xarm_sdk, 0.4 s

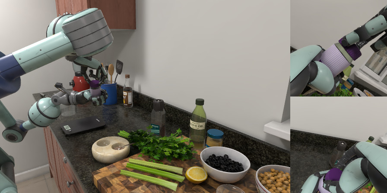R 473 -29 305, 15 23 -96, 92 -40 5, 29, tips 30 26 123, 21 71 126, 4 68 124, -10 43 55. L 492 -65 230, 21 -96 -18, -95 -15 -27, 0, tips 22 -62 100, 24 -60 122, 5 -29 88, -8 -29 84. Camera 178 -847 486, 54 80 -28, 83 -56 -1
right.set_servo_cartesian([473.4, -28.7, 304.6, 177.0, -15.8, 67.4])
right.set_gripper_position(256)
right.move_thumb(30.3, 25.8, 123.2)
right.move_index(21.3, 71.3, 125.5)
right.move_middle(3.9, 68.2, 124.3)
right.move_ring(-9.9, 43.1, 55.2)
left.set_servo_cartesian([492.3, -64.7, 230.0, -123.9, -70.8, -135.3])
left.set_gripper_position(0)
left.move_thumb(22.4, -62.1, 100.1)
left.move_index(23.6, -59.7, 121.5)
left.move_middle(4.9, -29.3, 88.3)
left.move_ring(-8.2, -29.5, 83.7)

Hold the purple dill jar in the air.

right.set_servo_cartesian([470.2, -29.6, 307.0, 166.6, -9.4, 111.8])
right.set_gripper_position(151)
right.move_thumb(12.4, 65.4, 105.1)
right.move_index(20.5, 45.2, 117.2)
right.move_middle(5.5, 48.1, 115.1)
right.move_ring(-9.9, 43.2, 55.1)
left.set_servo_cartesian([487.1, -68.5, 226.8, -131.1, -70.7, -134.4])
left.move_thumb(26.4, -83.7, 78.8)
left.move_index(20.8, -44.5, 114.9)
left.move_middle(5.3, -24.6, 76.7)
left.move_ring(-7.3, -24.1, 73.3)
